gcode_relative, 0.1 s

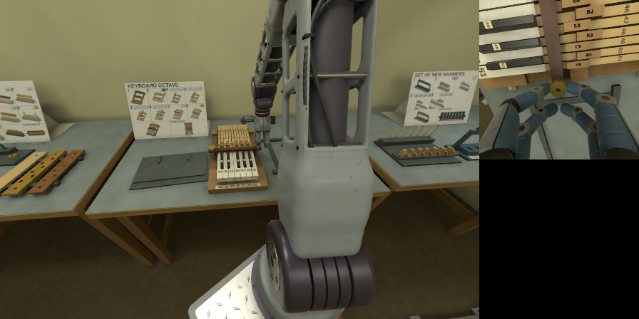R 711 -279 99, -5 -5 -100, 81 -58 -1, 21, tips 18 -19 147, 18 18 147, -18 9 144, -18 -10 144. Base. Head -35 43. Camera 289 142 542, 60 -42 -68, -58 -82 0

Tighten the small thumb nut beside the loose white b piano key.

G91 G1 X-1.9 Y3.4 Z0.1 A-0.3 B0.2 C-12.6 S5.7
